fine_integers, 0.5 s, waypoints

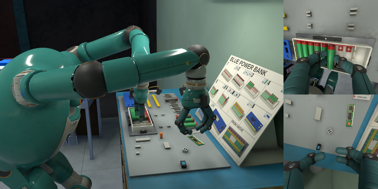R 615 -293 100, 2 -2 -100, 87 49 1, 22, tips 0 -21 130, 12 19 131, -12 19 131. L 426 -46 48, -6 27 -96, 19 -94 -27, 14, tips 0 16 145, 12 -15 147, -12 -15 146. Base. Camera 512 -1047 481, -7 94 -32, 100 7 -2
61481,-29297,10028,15710,26914,-62,2247,0,-2053,12969,1152,1910,13084,-1151,1898,13103,42569,-4583,4800,-28506,-2834,480,1357,0,1564,14524,1152,-1499,14665,-1151,-1509,14648,0,0,0

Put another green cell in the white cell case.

61480,-29298,10028,15710,26914,-61,2254,0,-2044,12971,1151,1972,13074,-1152,1968,13092,44153,-4380,6469,-28965,-2885,374,2119,0,1948,14573,1152,-1952,14683,-1151,-1833,14666,-4,20,-1
